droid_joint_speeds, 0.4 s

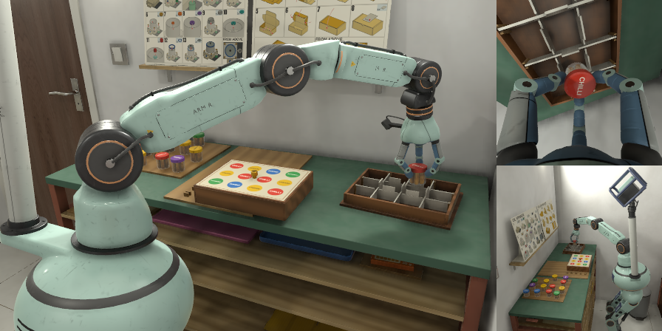R joints 45 59 39 7 67 4, 515 -509 98, 14 -10 -99, 63 -76 16, 37, tips 0 -30 146, 27 15 146, -17 10 146. Torso joints 280. Base. Camera -570 -589 535, 82 44 -37, 45 -89 -5

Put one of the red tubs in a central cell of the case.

[0.01, -0.02, 0.10, 0.04, -0.07, 0.22, 0.84, 0.000, 0.000, 0.000, 0.000, 0.000, 0.000, 0.000, 0.000, 0.000, 0.000, 0.000, 0.000, 0.000]
